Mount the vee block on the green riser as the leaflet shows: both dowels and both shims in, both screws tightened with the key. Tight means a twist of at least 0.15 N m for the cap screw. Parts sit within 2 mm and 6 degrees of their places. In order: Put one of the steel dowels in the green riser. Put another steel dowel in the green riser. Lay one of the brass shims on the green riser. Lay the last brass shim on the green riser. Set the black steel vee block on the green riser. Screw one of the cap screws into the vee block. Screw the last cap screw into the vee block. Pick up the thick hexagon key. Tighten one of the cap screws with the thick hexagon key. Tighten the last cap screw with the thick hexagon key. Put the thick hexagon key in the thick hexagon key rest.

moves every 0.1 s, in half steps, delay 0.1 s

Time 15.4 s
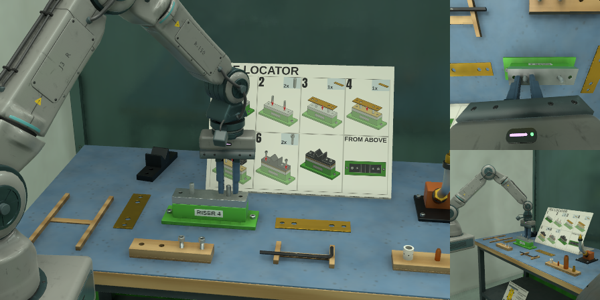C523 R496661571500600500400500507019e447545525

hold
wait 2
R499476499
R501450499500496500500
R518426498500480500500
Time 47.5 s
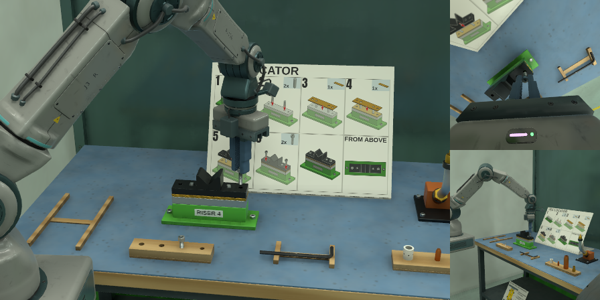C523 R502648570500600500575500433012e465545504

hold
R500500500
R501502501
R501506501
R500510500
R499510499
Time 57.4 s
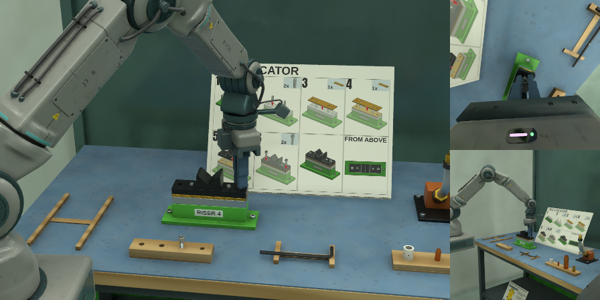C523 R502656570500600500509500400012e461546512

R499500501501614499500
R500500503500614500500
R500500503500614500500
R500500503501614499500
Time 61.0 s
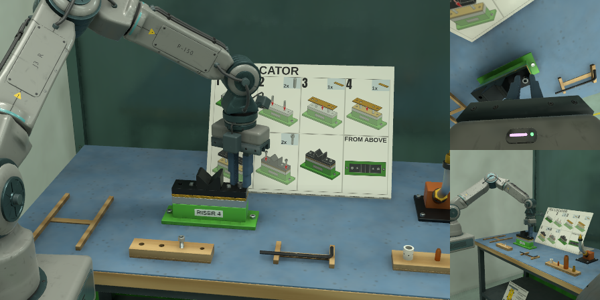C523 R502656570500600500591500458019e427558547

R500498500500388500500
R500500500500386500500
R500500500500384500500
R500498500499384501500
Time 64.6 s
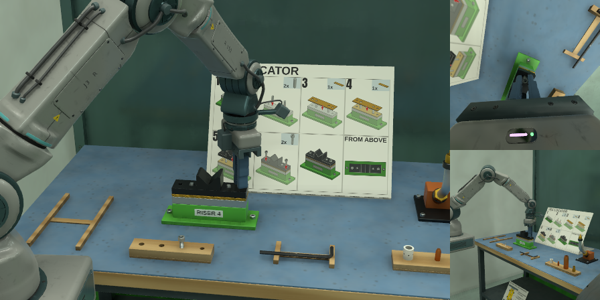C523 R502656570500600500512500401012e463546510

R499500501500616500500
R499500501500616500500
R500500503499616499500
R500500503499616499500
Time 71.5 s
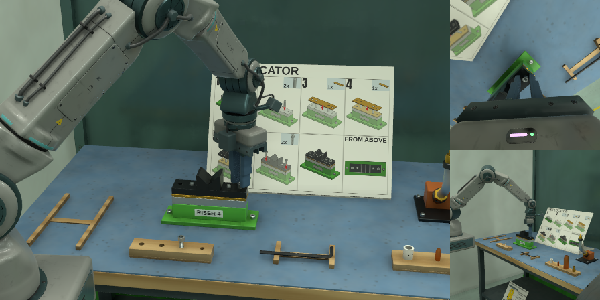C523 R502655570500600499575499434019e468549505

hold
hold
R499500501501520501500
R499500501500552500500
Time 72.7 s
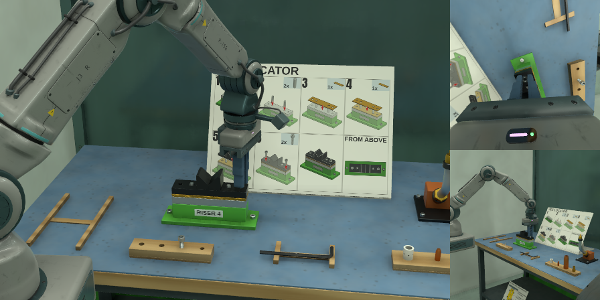C523 R502656570500600500442500418011e457545515

R499500504500618500500
R499500504500616500500
R500500506501616499500
R502500504501616499500
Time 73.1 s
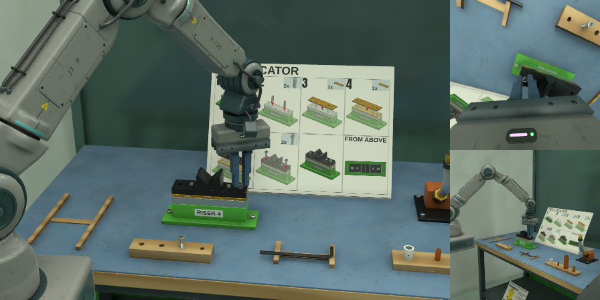C523 R502656570499600500402499482011e453545519

R502500504501618499500
R502500504501618499500
R502500504501616499500
R502500504501616499500
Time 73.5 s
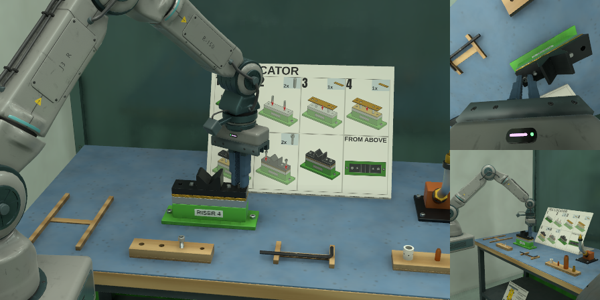C523 R502656570499600500423500564011e447545525

R502500504501618499500
R503500503501618499500
R503500503501616499500
R503500503500616497500
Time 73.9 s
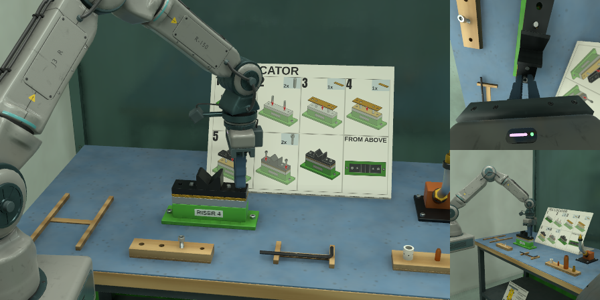C523 R501656570499600500511500599011e440547533

R503500503500618497500
R503500503501618499500
R503500500501616499500
R503500500501616499500
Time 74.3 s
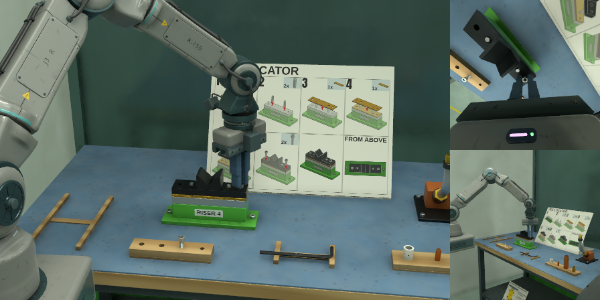C523 R502656570500600500584500555011e434551539

R503500500500616497500
R501500499500616497500
R500500500501608499500
R500500500500594500500
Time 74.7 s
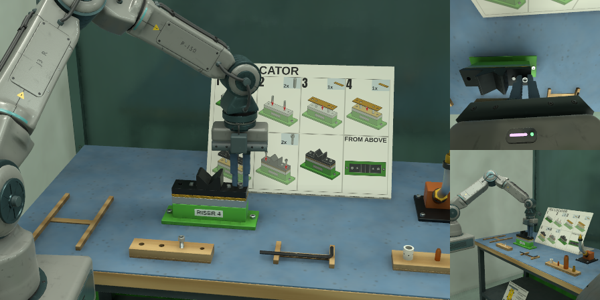C523 R502656570500600500598500481011e430555544

R500500500500566500500
R500500500500530500500
hold
hold
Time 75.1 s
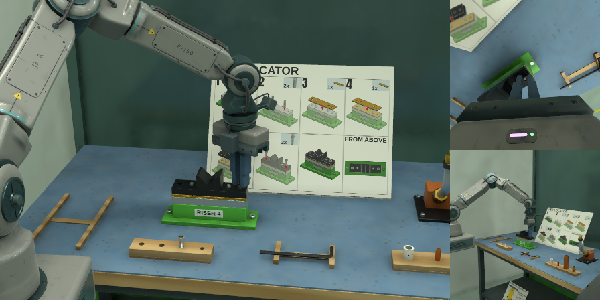C523 R502656570500600500577500436011e427558547

hold
hold
R500502500
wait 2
R500502500500500500510
R500502500500500500508
hold
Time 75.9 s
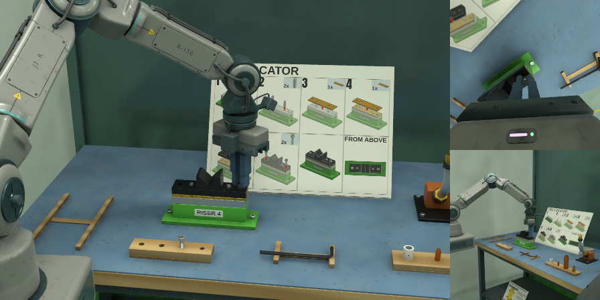C523 R502657570500600500577500436021e427558547

hold
R500500500499482499500
R500498500499448499500
R500496500500418500500
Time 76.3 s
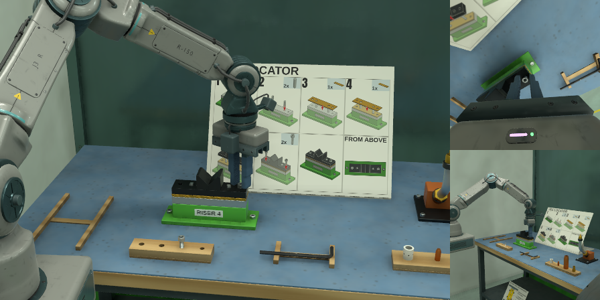C523 R502657570500600500580500440019e427558547

R500498500500396500500
R500500500499386501500
R500500500499384501500
R501498499500382500500
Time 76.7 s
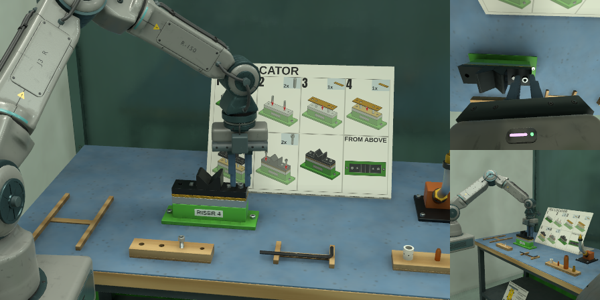C523 R502656570500600500600500510019e432553542

R499498499500382500500
R499500501499384501500
R500500500499384501500
R500500500499382501500
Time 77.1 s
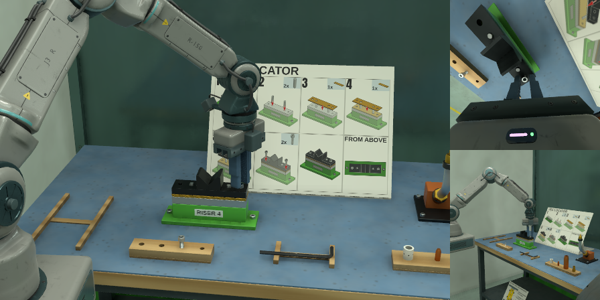C523 R502656570500600500546500589019e439548533

R500500500499382501500
R500500500500384500500
R500500500501384501500
R500498500499382501500
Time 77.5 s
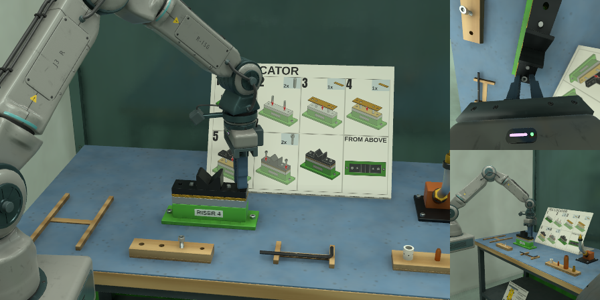C523 R502656570500600500470500595019e444546529

R500498500499382501500
R499500501500384500500
R500500500500384500500
R500500500499384501500
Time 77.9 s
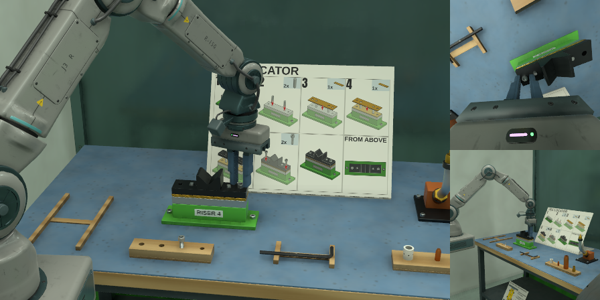C523 R502656570500600500407500537019e450545523

R500500500499382501500
R500502500500382500500
R499500499501384501500
R499500499501384501500
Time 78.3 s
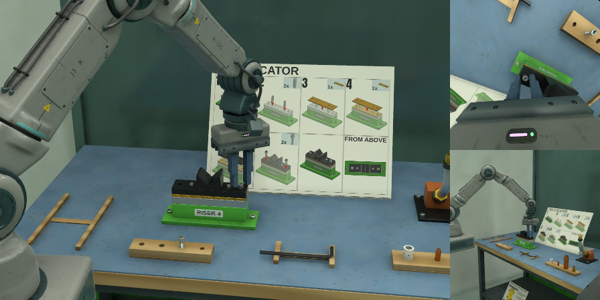C523 R502656570500600500413500450019e456545517

R501500499500382500500
R500500500500382500500
R499500501500384500500
R500500500500384500500
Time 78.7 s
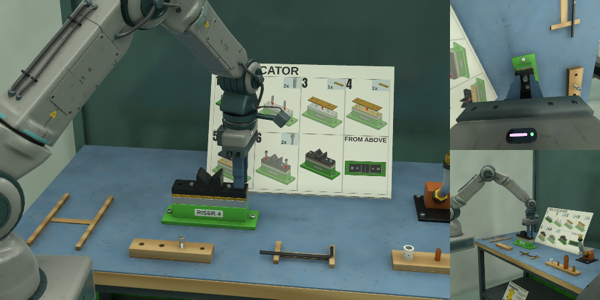C523 R502656570500600500495500400019e464547509

R500502500500382500500
R500502500499390501500
R500502500499406501500
R499500501501434501481e527516476
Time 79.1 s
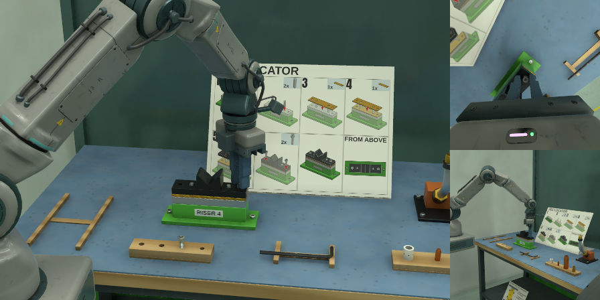C523 R502656570500600499571499430019e469549505

R500500500501470501500
hold
R497500500500500500500
R497500500500520500500
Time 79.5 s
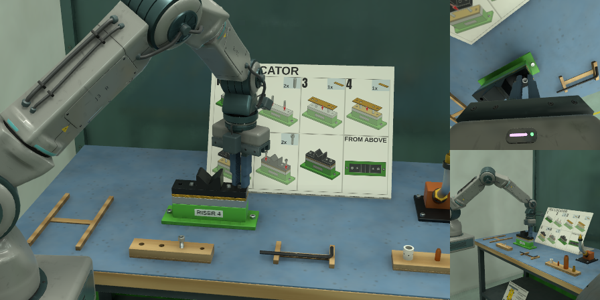C523 R502656570500600500585500447011e472551502

R497500500500552500500
R497500500500582500500
R497500500500604500500
R497500500500616500500
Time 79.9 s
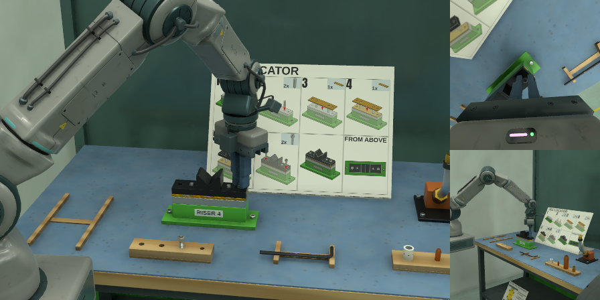C523 R502656570500600500561500421011e469549504

R497500500500620500500
R499500501499618499500
R497500503499618499500
R497500503500620500500
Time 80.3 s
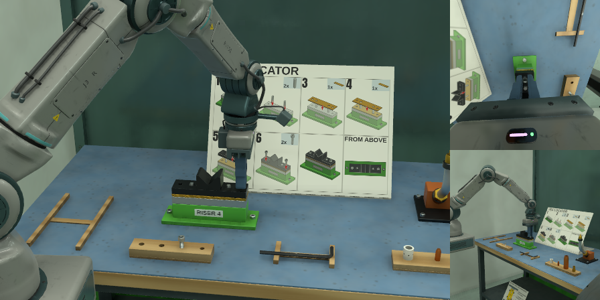C523 R502656570500600500478500402011e463547510

R497500503500620500500
R499500504501618499500
R499500504501618499500
R500500506501618499500
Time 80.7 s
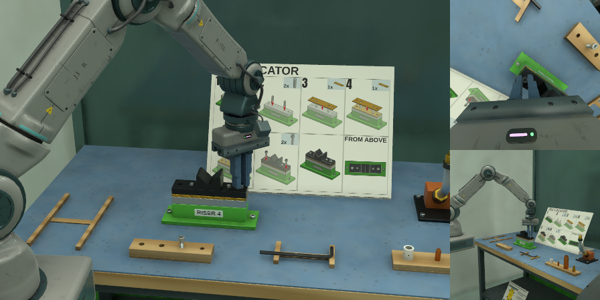C523 R502656570500600499410500455011e457545516

R500500506501620499500
R500500506501620499500
R500500506501618499500
R503500505501618499500
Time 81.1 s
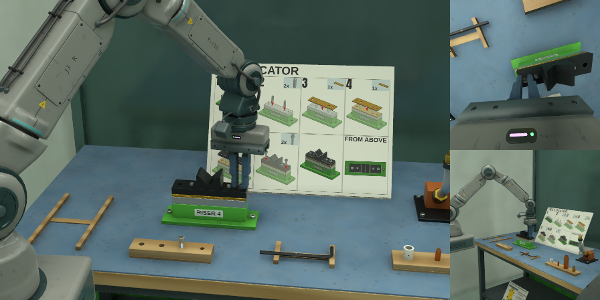C523 R502657570499600499409500542011e451545522

R503500505501620499500
R503500505503620497500
R504500504501618496500
R503500503500618497500
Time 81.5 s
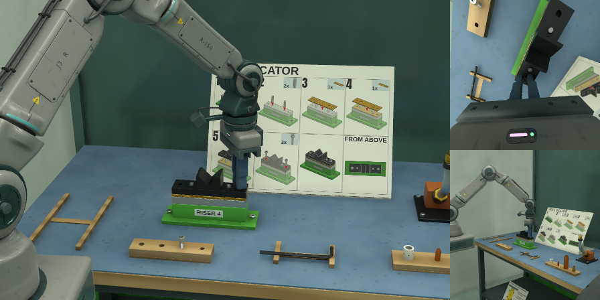C523 R501657570499600500486500599011e443546530

R503500503501620499500
R503500503501620499500
R504500501501618499500
R503500500500618497500
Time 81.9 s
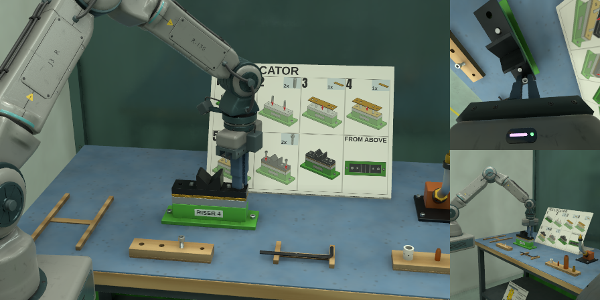C523 R501657570499600500560500580011e439549534

R503500500500618497500
R503500500500618497500
R501500499501616499500
R501498499501608499500
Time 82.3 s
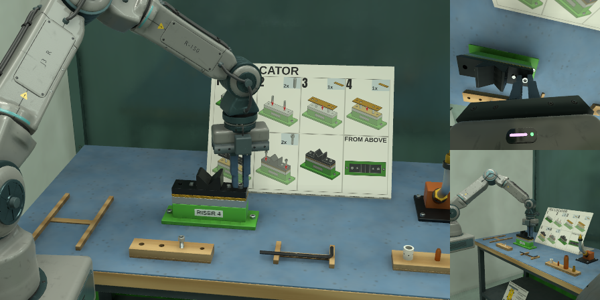C523 R502657570500600500600500492011e431554542

R500498500499596499500
R500498500499568499500
R500498500500530500500
hold
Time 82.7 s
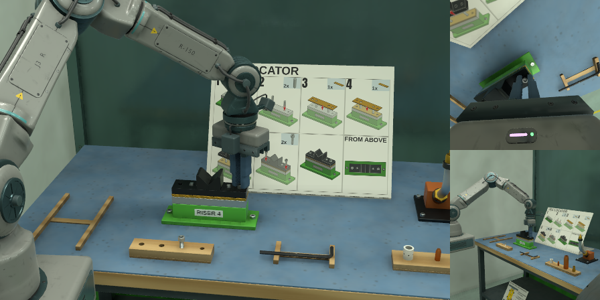C523 R502657570500600500577500437011e428557546

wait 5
R499496499
hold
hold
R499496499500500500510
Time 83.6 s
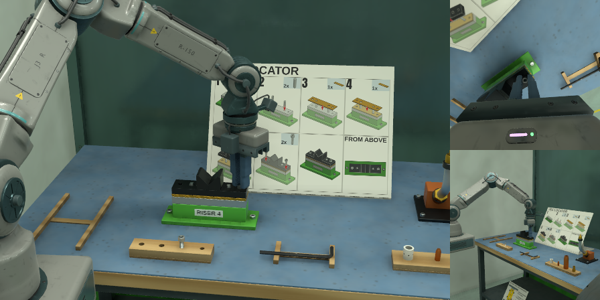C523 R502657570500600500577500436011e428557546

R499496499500500500508
hold
R500502500
hold
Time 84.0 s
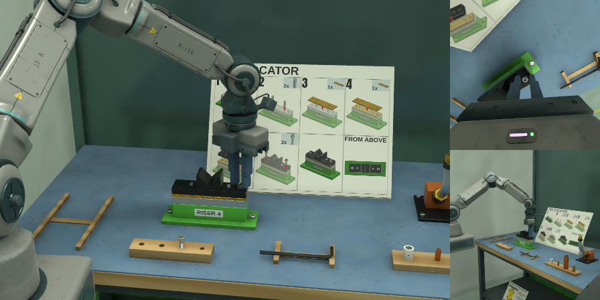C523 R502657570500600500577500436019e428556546

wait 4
R500502500
hold
hold
hold
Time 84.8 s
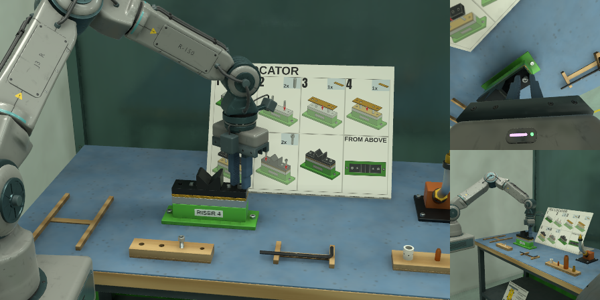C523 R502657570500600500577500436019e428557546

R500484500
R499468499500496500500
R492454490500472500500
R486450482500446500511
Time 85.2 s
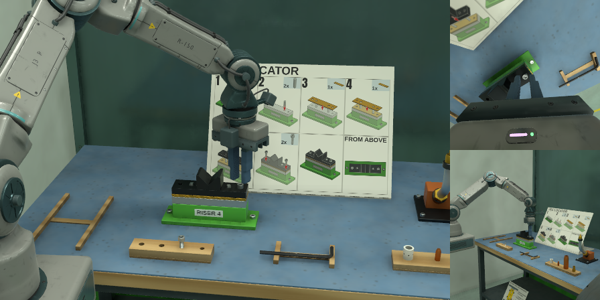C523 R502653570500600500580500439019e428555545

R479458476500424500500
R474470472500410500500
R473480470500406500500
R474486469499406501500
